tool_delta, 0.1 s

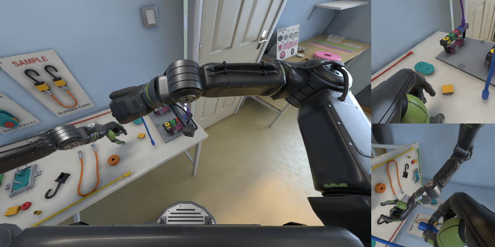R -170 265 269, -46 62 64, -81 1 -59, 4, tips 17 33 124, 17 58 126, 7 45 63, -10 43 56, -22 42 51. L -298 503 333, 38 92 4, 9 1 -100, 22, tips 15 -21 124, 15 -72 125, 7 -44 74, -10 -40 66, -22 -39 60. Base. Head 0 50. Camera 1387, 0 77 64, 100 0 0

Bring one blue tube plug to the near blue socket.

R509501506500500500496t500512496i501488496r500500500l501499501 L508501528500500500501t500501501i500500500m500501500l500500500 B500500500
